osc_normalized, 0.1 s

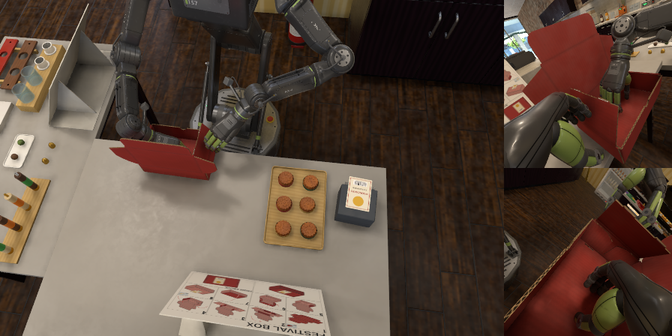R 508 -35 798, 0 1 -100, -14 99 1, 43, tips 14 18 124, 21 76 126, 4 75 125, -12 76 122, -27 78 109. L 453 121 894, 5 -37 -93, -89 41 -21, 56, tips 15 -10 125, 21 -81 126, 4 -83 125, -13 -83 122, -27 -86 109. Base. Camera 1043 466 2011, -41 -15 -90, -27 96 -4

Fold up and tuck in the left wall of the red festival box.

[0.000, 0.000, 0.000, 0.000, 0.000, 0.000, 0.01, -0.002, 0.007, 0.001, 0.000, 0.000, 0.000, 0.000, 0.000, 0.000, 0.000, 0.000, 0.000, 0.000, 0.000, 0.000, 0.000, 0.000, 0.000, 0.000, 0.000, 0.000, -0.21, 0.000, 0.000, 0.000, 0.000, 0.000, 0.000, 0.000, 0.000, 0.000, 0.000, 0.000, 0.000, 0.000, 0.000, 0.000, 0.000, 0.000, 0.000]
